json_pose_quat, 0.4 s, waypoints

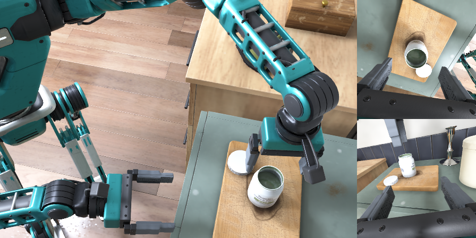R 495 204 98, 49 86 -14, 87 -50 0, 94. L 565 409 169, 0 0 -100, -56 -83 0, 94. Camera 741 69 791, -48 31 -82, 53 85 1
{"right": {"position": [0.495, 0.204, 0.098], "rotation": [0.329, -0.652, -0.380, -0.568], "gripper": 0.094}, "left": {"position": [0.565, 0.409, 0.169], "rotation": [0.002, 0.956, -0.295, 0.001], "gripper": 0.094}}

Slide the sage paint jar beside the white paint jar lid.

{"right": {"rotation": [0.328, -0.652, -0.380, -0.568]}, "left": {"position": [0.565, 0.409, 0.215], "rotation": [0.001, 0.956, -0.295, 0.000]}}
